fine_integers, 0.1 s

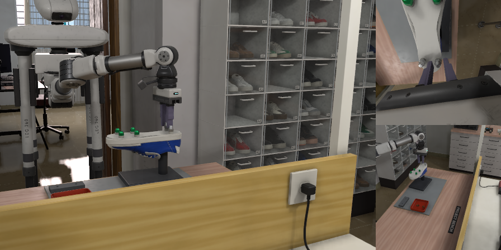R 788 327 193, 1 0 -100, -96 -28 -1, 26. Camera 2117 -28 479, -93 30 -21, 30 95 1
78756,32675,19268,-25050,18850,-84,2555

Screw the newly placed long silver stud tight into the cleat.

78808,32598,19268,-28744,12773,-126,2555
